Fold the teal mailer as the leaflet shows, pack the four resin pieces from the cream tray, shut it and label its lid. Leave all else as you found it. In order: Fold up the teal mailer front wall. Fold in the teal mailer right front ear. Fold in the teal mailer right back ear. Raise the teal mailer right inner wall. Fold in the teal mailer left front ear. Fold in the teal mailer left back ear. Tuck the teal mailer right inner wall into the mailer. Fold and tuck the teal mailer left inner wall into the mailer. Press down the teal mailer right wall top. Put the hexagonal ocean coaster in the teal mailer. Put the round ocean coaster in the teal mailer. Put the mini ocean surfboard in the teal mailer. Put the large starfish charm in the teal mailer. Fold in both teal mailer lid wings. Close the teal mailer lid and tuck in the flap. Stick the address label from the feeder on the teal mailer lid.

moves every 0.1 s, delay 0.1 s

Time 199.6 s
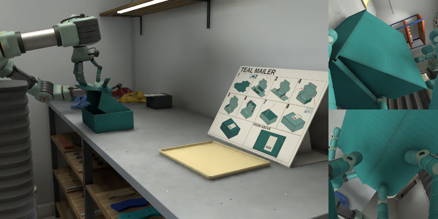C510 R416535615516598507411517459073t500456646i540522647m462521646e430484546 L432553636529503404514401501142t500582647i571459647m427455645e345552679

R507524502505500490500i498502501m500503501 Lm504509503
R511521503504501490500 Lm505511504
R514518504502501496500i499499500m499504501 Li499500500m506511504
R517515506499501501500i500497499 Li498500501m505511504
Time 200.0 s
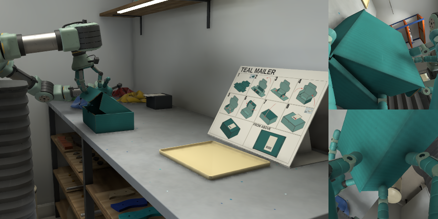C510 R418542616523597511412526460072t500456646i538525647m463523646e431489545 L432553636529503404514401501142t500582646i573459646m427456645e346552679

R514510504498500503500m498500501 Li497500501m505509503
Rm498498500
Ri501497500m499497500 Li496501502m504504502
Rm499496500 Li496501502m503503502
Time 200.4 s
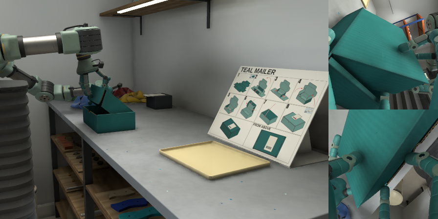C510 R422546618522597510412524460074t500455646i537524646m462525647e431492546 L432553636529503404514401501142t500582646i573458645m429463647e346552679

R501500499t500501500i500497500m500496500 Li495501502m503502501
Rt500505500i494495500m505494499 Lm503501501
Rt500507499i493495499m507494498 Li494501503m503500501
Lm503499501
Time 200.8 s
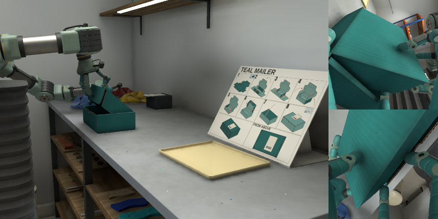C510 R422546618522597510412524459073t500455646i537523646m462524647e431492546 L432553636529503404514401501142t500582647i573459646m430463647e346552679

Rm505495499 Lm502499501
Li495502502m502499501
Rt500504500m502496500 Li495502502
Rt500503500i499498500m501497500 Lm503500501
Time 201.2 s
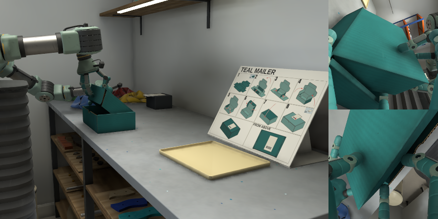C510 R422546618522597510412524460065t500457646i533520646m466522646e431491546 L432553636529503404514401501142t500582647i571459647m429460647e346552679

R501500499t500502500i501499500m499498500 L498499499
R502500500500499500500t500501500i502500500m498498500 L496499504500500500500
R503500501500498500500i503500500m498499500 L493499510500501500500m502500500
Rt500500501m497499500 L490499515500502500500i497500501
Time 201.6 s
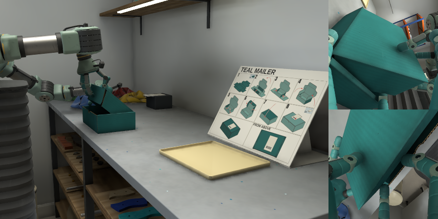C510 R423546618522597510412524459066t500457646i533521646m466522646e431492546 L432553637528503404514401501142t500582647i570460647m430459647e346552679

Ri503500501m497499501 L490499517500502501500
R501502500 L492499513500502501500i498499500m498500499
R501504499501500498500 Lm497500499
R499509498503500495500t500500499m498498500
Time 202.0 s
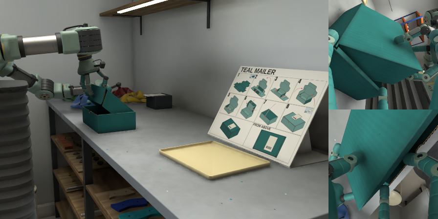C510 R423546619522597510413524458070t500456647i536522646m464524646e431492546 L429553642526503404514401501142t500582647i570460647m431459647e345550682

R497513497505500491500i501499500
R496517497505500489500 Li499499500
R495517496505500488500
R495517496505500489500
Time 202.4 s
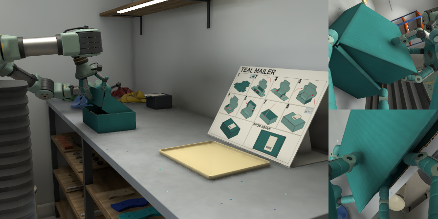C510 R422550618530594514415534459072t500456646i536523647m463524646e432494545 L429553642526503403514401501142t500582647i570460647m429460647e345549682

R493516496505500489500i500498500m500498500 Li499499500
R493515495505500491500t500503500i498497500m502497500e499503503
R492514495504500492500t500504500i497496499m503496500e498500505
R494510496t500506500i494495499m505495499 Li500499500
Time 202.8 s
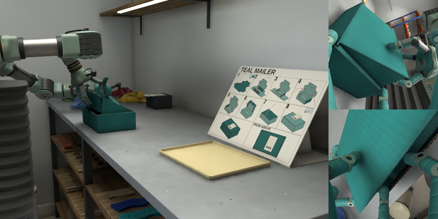C510 R420555617541589520420545461072t500455646i536522647m463523646e432496546 L429553642526503403515401501142t500582646i570459647m429460647e345549682

Rt500507500m506495499
Rt500507499i497497499m503496499 Li501500500
Rt500505500i499498500m500498500
Rt500504500i501499500m499498500
Rt500503499i502500500m498499500
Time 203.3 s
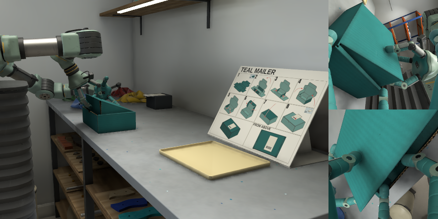C510 R419557617544587521421549462067t500454647i533521646m466522646e431495547 L429553642526503403515401501142t500582646i571459647m429460647e345549682

R497500495497499506500i503500500m497499500
R493501489492498515500t500503500
R491502487488498523500m497499500
R492503489487499528500t500507500i498497500m502497500
